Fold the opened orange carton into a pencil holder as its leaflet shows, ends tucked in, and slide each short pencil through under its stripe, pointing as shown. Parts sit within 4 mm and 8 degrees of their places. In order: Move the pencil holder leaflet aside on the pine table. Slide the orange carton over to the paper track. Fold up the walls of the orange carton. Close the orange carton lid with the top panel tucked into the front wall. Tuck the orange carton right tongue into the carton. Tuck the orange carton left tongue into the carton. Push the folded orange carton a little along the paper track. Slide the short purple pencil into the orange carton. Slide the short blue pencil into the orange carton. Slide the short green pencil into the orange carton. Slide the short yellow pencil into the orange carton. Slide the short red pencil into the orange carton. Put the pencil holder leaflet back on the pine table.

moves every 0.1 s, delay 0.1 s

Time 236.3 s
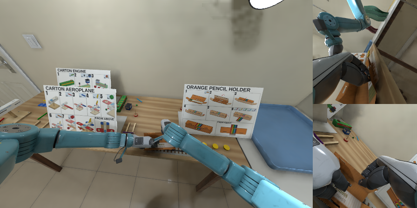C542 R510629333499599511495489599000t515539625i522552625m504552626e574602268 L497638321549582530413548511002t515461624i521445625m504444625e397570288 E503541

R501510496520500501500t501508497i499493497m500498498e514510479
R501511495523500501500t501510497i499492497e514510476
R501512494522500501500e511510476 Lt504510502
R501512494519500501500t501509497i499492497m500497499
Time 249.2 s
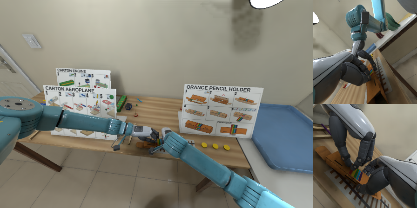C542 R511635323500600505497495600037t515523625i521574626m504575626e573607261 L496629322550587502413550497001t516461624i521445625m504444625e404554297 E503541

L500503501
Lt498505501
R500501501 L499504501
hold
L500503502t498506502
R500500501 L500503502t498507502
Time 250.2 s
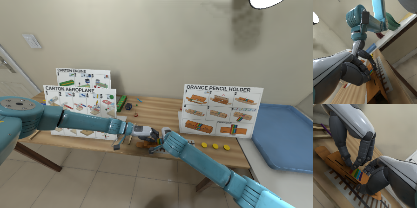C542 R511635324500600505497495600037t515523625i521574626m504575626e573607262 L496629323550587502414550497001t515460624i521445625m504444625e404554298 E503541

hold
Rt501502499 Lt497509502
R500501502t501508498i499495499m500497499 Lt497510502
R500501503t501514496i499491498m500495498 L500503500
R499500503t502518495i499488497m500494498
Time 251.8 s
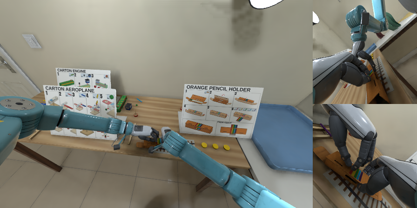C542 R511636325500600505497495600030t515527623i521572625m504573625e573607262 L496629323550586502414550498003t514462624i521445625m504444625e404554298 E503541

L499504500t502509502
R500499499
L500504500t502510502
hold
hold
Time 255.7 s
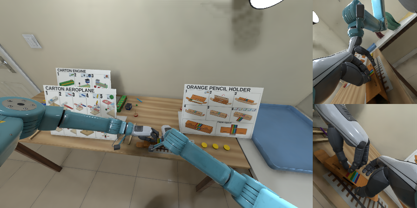C542 R511630324500600504497496600049t515515624i521579626m504580626e573606263 L496630323550587502413550497002t515462624i521445625m504444625e404555298 E503541

R499492503
R500496502499498499500
R500498501499499499500
hold
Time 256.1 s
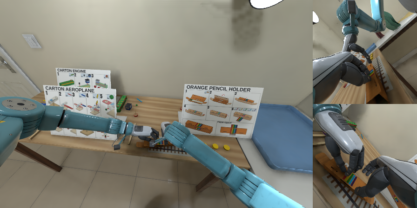C542 R510627325500600501492499600049t515515624i521579626m504580626e572604266 L496630323550587502413550497003t515462624i521445625m504444625e404555298 E503541

hold
hold
R504499501500493500500 Lt499505501
R509498501500484500500
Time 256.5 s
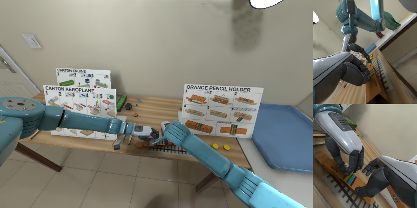C542 R510626325500600500490500600049t515515624i521579626m504580626e572604267 L496630323550587502413550497003t515462624i521445625m504444625e404555298 E503541

R514498502500475500500
R517497502500470500500e540484501
R520496502500465501500
R521497501499463500500
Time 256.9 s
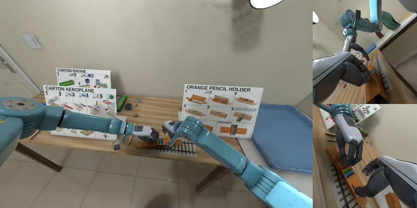C542 R516625326501600500455500589049t515515624i521579626m504580626e584600267 L496630323550587502413550497002t515462624i521445625m504444625e404555298 E503541

R519497502499462500500
R517497502500462501500
R518498502501462506500
R518499501502463510500
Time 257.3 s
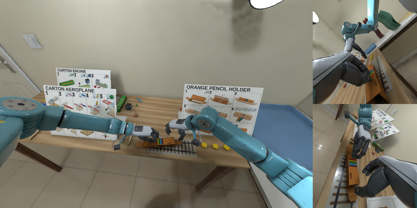C542 R524624326500600500415499553049t515515624i521579626m504580626e597591268 L496630323550587502414550497002t515462624i521445625m504444625e404555298 E503541

R516499501503465513500
R513501501504466515500 Lt499504502
R512503502503474522500
R511504502501483527500
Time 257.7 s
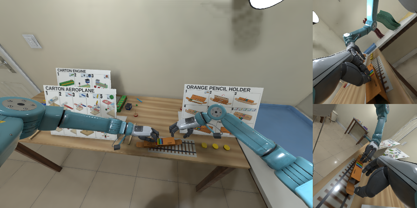C542 R530624327479598501402479506049t515515624i521579626m504580626e601587268 L496630323550587502413550497002t515462625i521445625m504444625e404555298 E503541

R510508501500490526500 L500502500t499505501
R507511500500494521500
R504518500500497512500
R501522500
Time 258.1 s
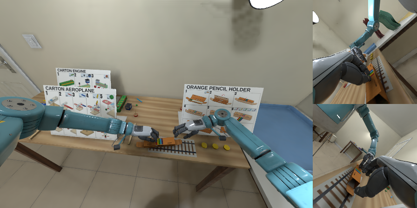C542 R532627327448585496415448494049t515515624i521579626m504580626e597592267 L496630323550587502413550497002t515461625i521445625m504444625e404554298 E503541

R498520500
R497515500
R494509500
R491503500
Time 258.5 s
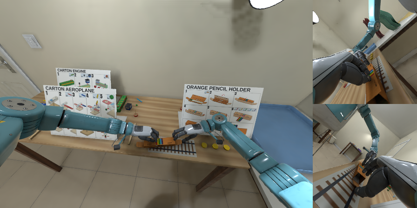C542 R532634327447585496416447494049t515515624i521579626m504580626e593595267 L496630323550587502413550497002t515461625i521445625m504444625e404555298 E503541

R491497499 Lt499506500
R492493499
R493492499
R493491500
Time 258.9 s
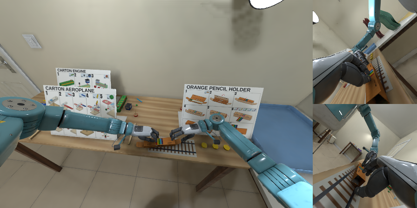C542 R528633326447585496416447494049t515515624i521579626m504580626e592595267 L496630323550587502413550497003t515462624i521445625m504444625e404555298 E503541

R493491500
R492491500 Lt500504502
R492492499
R491493499
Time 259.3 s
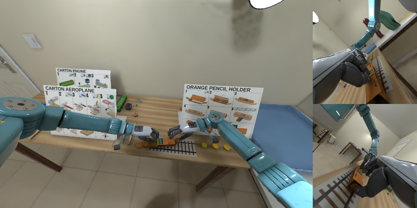C542 R525629326447585496415447494049t515515624i521579626m504580626e592595267 L496630323550587502413550497003t515462624i521445625m504444625e404555298 E503541

R491494499
R490494500 Lt500504501
R489495500
R489497499
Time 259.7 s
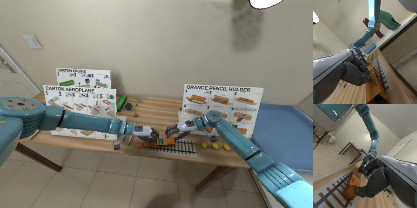C542 R521626326447585496416447494049t515515624i521579626m504580626e591595267 L496630323550587502413550497002t515462624i521445625m504444625e404555298 E503541

R493499499
hold
hold
hold
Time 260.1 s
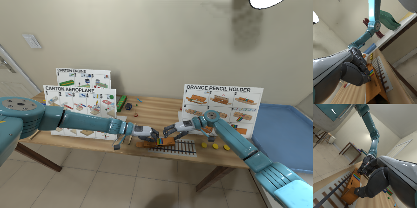C542 R519626326447585496415447494051t515513624i521579626m504580626e590595268 L496630323550587502413550497002t515462624i521445625m504444625e404555298 E503541

R504497501500500498500i500497500m500497500
R509495501500500496500i500495500m500495500
R513495501501500494500i500494500m500495500 Lt500504501
R515498501501500492500i500494500m500495500
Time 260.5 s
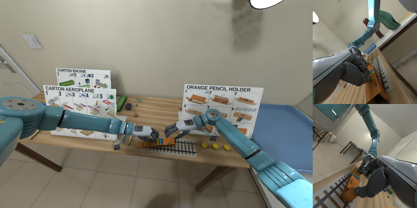C542 R521625326450587496414450494046t515514624i521576626m504576626e592594268 L496630323550587502413550497002t515462624i521445625m504444625e404555298 E503541

R516501501501500491500i500494500m500495500
R516502501501500490500i500494500m500495500
R516503501500500489500i500493500m500495500
R516503501500500489500i500493500m500495500
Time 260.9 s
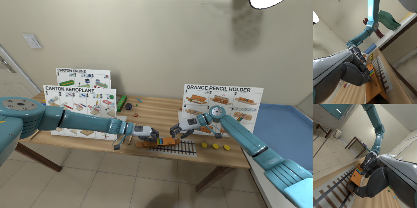C542 R528625326462593498408462493039t515515624i521568626m504570626e596591268 L496630323550587502413550497002t515462624i521445625m504444625e404555298 E503541

R517503501501500490500i500493500m500495500
R516503500501500490500i500493500m500494500
R514503500501500491500i500493500m500494500
R511502501501500493500m500494500
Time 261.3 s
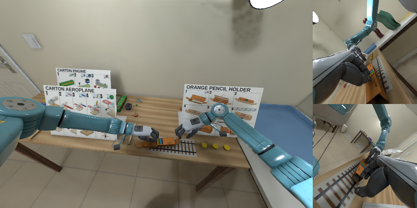C542 R535627326477597498403477493032t515515624i521560626m504564626e599588269 L496630323550587502413550497002t515462624i521445625m504444625e404555298 E503541

R508501501500500495500m500494500 Lt500503501
Rm500494500
R501501500500500499500t500512499i499494498m500498499
Rt500505500i500499500m500498500
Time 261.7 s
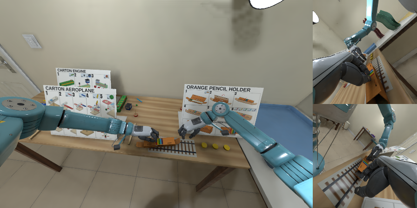C542 R538627327482598499402482493026t515515624i521556626m504557626e601586269 L496630323550587502413550497002t515461624i521445625m504444625e404555298 E503541

Rt500508500m500499500 Lt500504501
Rt500506500
Rt500507500i500501500
Rt500506500
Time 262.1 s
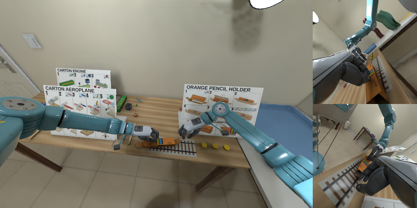C542 R538627327483598499402483493015t515525624i521555626m504556625e601586269 L496630323550587502413550497002t515461624i521445625m504444625e404555298 E503541

Rt500506500
Rt500506500
Rt500505500
Rt499505500
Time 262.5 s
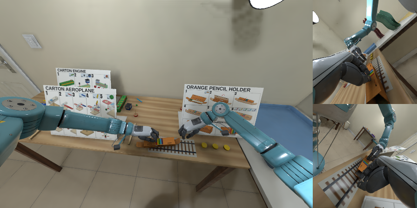C542 R538627327483598499402482493008t516532624i521555626m504555625e601586269 L496630323550587502413550497002t515461624i521445625m504444625e404555298 E503541

Rt499505500
R500502500t500506499i500496499m500498499
R499505500t502516494i499490495m500495497
R498508500t500501500i500501500m500501500
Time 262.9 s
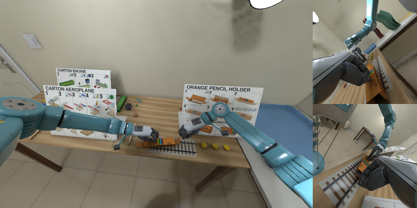C542 R538628327482598499402482493001t515538624i521553625m504554625e601587269 L496630323550587502413550497002t515461624i521445625m504444625e404555298 E503541

R498509500m500502501
R497509500500500499500
R495508500500500498500
R492507500500500497500 Lt500505501
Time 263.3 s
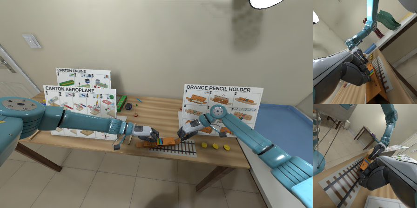C542 R537631326483599499402483493001t515538624i521555625m504555625e599588269 L496630323550587502413550497002t515461624i521445625m504444625e404555298 E503541

R492507500501500496500
R493507500500500501500
R494506500499500508500e499504497
R496504500499501514500
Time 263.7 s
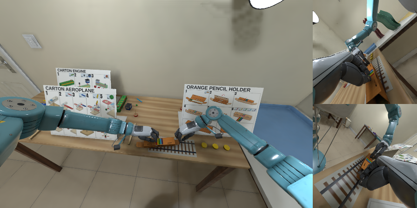C542 R534634326484599499402484493001t515538624i521555625m504555625e597589270 L496630323550587502413550497002t515462624i521445625m504444625e404555298 E503541

R498502499499500516500 Lt500504501
R498501499499500516500
R498501500499500515500
R497502500499500515500
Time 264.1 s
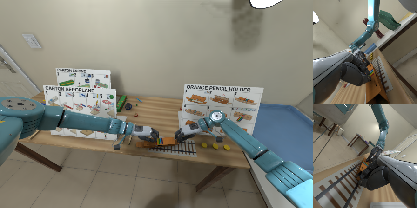C542 R532634326463593498408462493002t515538624i521555625m504555625e597592267 L496630323550587502413550497002t515462624i521445625m504444625e404554298 E503541

R497503500499500515500
R496502500499500514500
R496500499498500513500
R494498499498500512500
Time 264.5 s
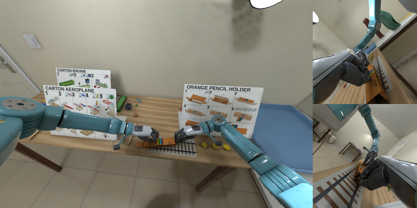C542 R530635326444583497417444494002t515538624i521555625m504555625e593596266 L496630323550587502413550497002t515462624i521445625m504444625e404554298 E503541

R494496500499500511500
R494495500500500509500
R494496499500500505500
R493498499
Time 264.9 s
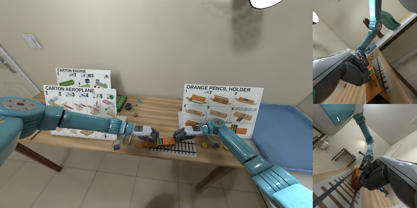C542 R528633326433574496426433495001t515538624i521555625m504554625e589598266 L496630323550587502413550497002t515462624i521445625m504444625e404554298 E503541

R494499500m500503501
R495500500
hold
Rt501502500 Lt499503501
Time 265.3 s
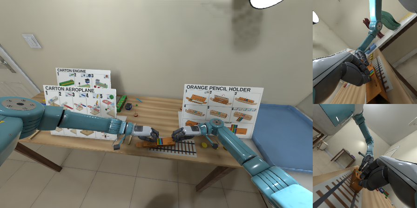C542 R526632326432573496427432495003t515537624i521555625m504556625e588598266 L496630323550587502413550497003t515462624i521445625m504444625e404554298 E503541

R499500500500500501500m500499500
hold
Rt501503500
R500501500
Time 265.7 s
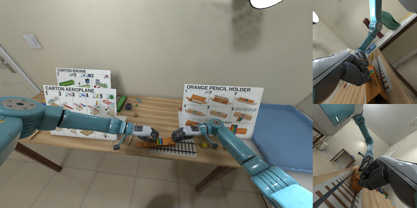C542 R526632326432573496427432495003t515537625i521555625m504555625e588598266 L496630323550587502413550497002t515462624i521445625m504444625e404554298 E503541

R501500500
R503498501500500498500
R505495501500500496500t500502499
R504489501500500493500t500501499
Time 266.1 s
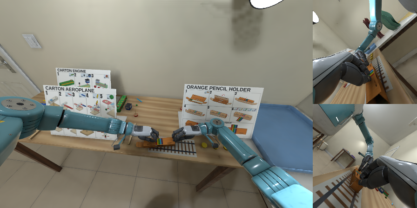C542 R526632326433574496426433495001t516539625i521555625m504555625e589598266 L496630323550587502413550497002t515462624i521445625m504444625e404554298 E503541

R499485500501500491500t500499500 L500500500
R489486499501500491500 L500495500
R481491498500500492500 L498490500
R476495498500500494500e498496506 L491488500t500499500
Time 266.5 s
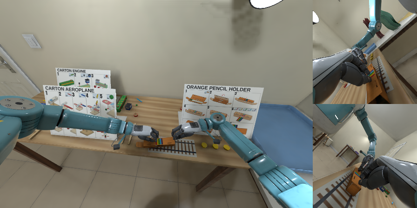C542 R524627325442582496419442494001t515539625i521555625m504555625e592596266 L496628323550587502413550497005t515464625i521445625m504444625e404554298 E503541

R476497498501500495500e496497506 L481491500500499499500
R478498499501500496500 L472492499500498498500
R482498499500500497500 L467494499500498498500t500499499
R489498499500500498500 L471494499500498498500
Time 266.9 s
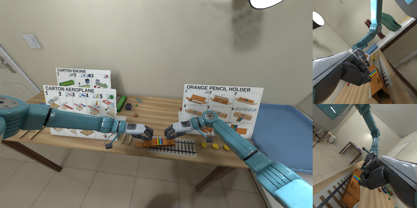C542 R515626325449586496415448494001t515539625i521555625m504555625e591595268 L487624323551586503414551496003t515463625i521445625m504444625e398550295 E503541

R495499499 L479496500
L489498500
L495499500e494503495
L498500500e496504496
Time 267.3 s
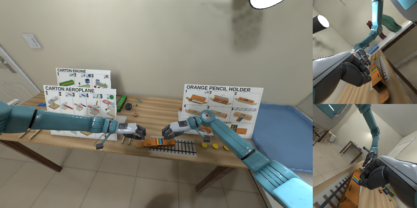C542 R513625325450586496414450494001t515539625i521555625m504555625e590595269 L480623323552585504415552495003t515462624i521445625m504444625e392548291 E503541

Le498502498
hold
hold
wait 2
R500505500500501499500 L497501500t500504500i500495500m500496500
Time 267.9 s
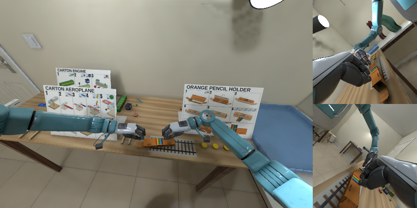C542 R513625325450586496414450494001t515539625i521555625m504555625e590595269 L479623323552585504415552495003t515462624i521445625m504444625e391550290 E503541

R500510500 L494502500t500510500i500489500m500490500
R500510500 L492503500t500515500i500485500m500486500
R500507500 L491504500t500518500i500483500m500485500
R500505500 L492505500t500515500i500485500m500485500
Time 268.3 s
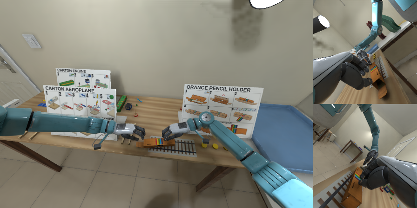C542 R513629325450587497413450494001t515539625i521555625m504555625e589596268 L477624323552585504415552495025t515473624i521433625m504433625e390550289 E503541

R500504500 L493507500e497507496
R500503500 L495508500500501500500
L496509500i500499500
L499509500
